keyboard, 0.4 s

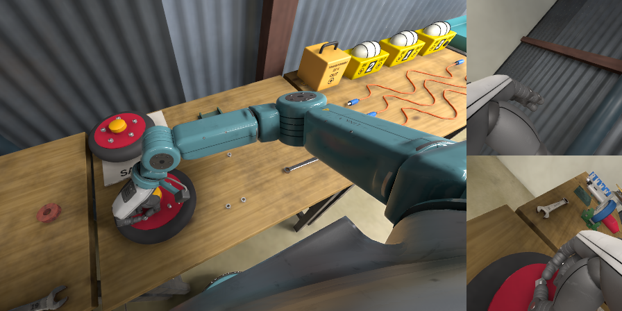R -221 482 161, 0 100 0, -87 0 -49, 1, tips 17 35 106, 18 60 107, 7 43 74. L -552 -97 72, -34 -2 94, 90 26 34, 96, tips 15 12 123, 21 -106 124, 4 -106 125. Base. Head -25 54. Camera 534, 0 81 59, 100 0 0

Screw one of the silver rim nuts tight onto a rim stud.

R> d2 e41 x1 thumb 1 3 -1 index 0 -4 -1 middle 0 0 -3
